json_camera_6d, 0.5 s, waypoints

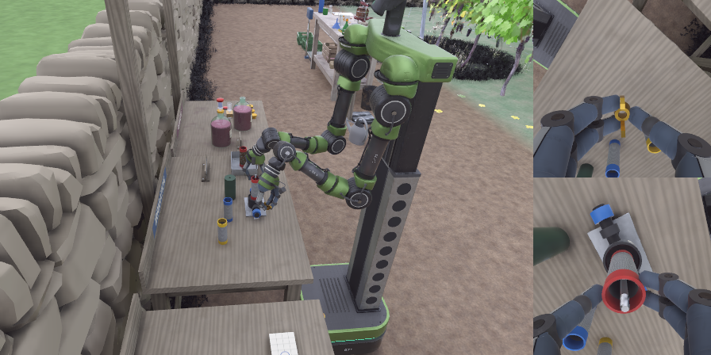R -54 2 1818, -3 83 55, 97 14 -17, 34, tips 0 -26 146, 12 25 146, -12 26 147. L 3 111 1500, -3 83 56, -78 33 -54, 5, tips 0 14 145, 12 -9 146, -12 -7 145. Base. Camera 2016, 4 -83 -56
{"right": {"position": [-0.054, 0.002, 1.818], "rotation": [0.224, -0.532, 0.817, 0.974, 0.144, -0.173], "gripper": 0.034, "thumb": [0.000, -0.026, 0.146], "index": [0.012, 0.025, 0.146], "middle": [-0.012, 0.026, 0.147]}, "left": {"position": [0.003, 0.111, 1.500], "rotation": [0.629, 0.451, -0.633, -0.777, 0.330, -0.536], "gripper": 0.005, "thumb": [0.000, 0.014, 0.145], "index": [0.012, -0.009, 0.146], "middle": [-0.012, -0.007, 0.145]}, "base": [0.000, 0.000, 0.000]}

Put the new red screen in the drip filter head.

{"right": {"position": [-0.054, 0.004, 1.819], "rotation": [0.224, -0.532, 0.816, 0.974, 0.144, -0.173], "gripper": 0.054, "thumb": [0.000, -0.036, 0.146], "index": [0.012, 0.035, 0.146], "middle": [-0.012, 0.035, 0.147]}, "left": {"position": [0.003, 0.111, 1.499], "rotation": [0.629, 0.451, -0.633, -0.777, 0.330, -0.536], "gripper": 0.000, "thumb": [0.000, 0.002, 0.140], "index": [0.012, 0.003, 0.141], "middle": [-0.012, -0.002, 0.143]}, "base": [0.000, 0.000, 0.000]}
